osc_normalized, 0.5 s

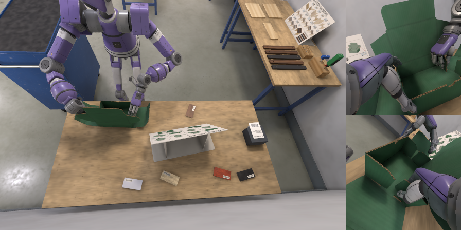R 543 -113 23, 7 -9 -99, 1 100 -9, 0, tips 25 45 121, 21 56 127, 3 47 122, -11 43 119. L 495 91 86, 23 -40 -89, -95 9 -29, 96, tips 15 21 118, 21 -113 119, 4 -115 119, -12 -113 119. Base. Camera 1019 259 1039, -44 10 -89, 8 99 8

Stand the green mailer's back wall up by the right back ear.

[0.000, 0.000, 0.000, 0.000, 0.000, 0.000, 1.00, 0.000, 0.000, 0.000, 0.000, 0.000, 0.000, 0.000, 0.000, 0.000, 0.000, 0.000, 0.000, 0.058, 0.000, -0.039, 0.015, 0.151, 0.006, -1.00, -0.003, 0.017, 0.002, 0.000, -0.016, -0.007, 0.000, -0.010, 0.006, 0.000, -0.028, -0.025, 0.000, 0.000, 0.000]
